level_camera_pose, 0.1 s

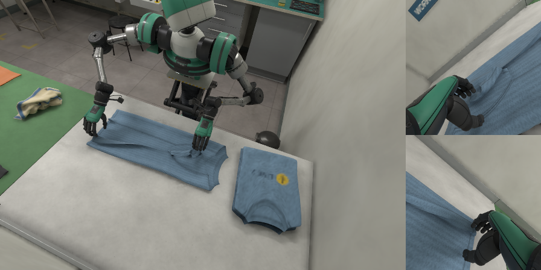R -473 821 590, -8 97 -21, -34 -22 -92, 53, tips 15 13 124, 21 81 125, 4 81 125, -13 82 121, -28 83 109. L 34 804 526, -8 97 -22, 33 23 92, 53, tips 15 -12 124, 21 -81 125, 4 -81 125, -13 -82 122, -28 -84 109. Base. Camera 856, 6 81 58, 100 -7 0
R382705397492597479466478408053t500500500i500500500m500500500r500500500l500500500 L508701381492597478533523592053t500500500i500500500m500500500r500500500l500500500 B500500500

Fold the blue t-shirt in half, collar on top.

R383704401493598482466481408054l500501500 L509700382494599486535516592054
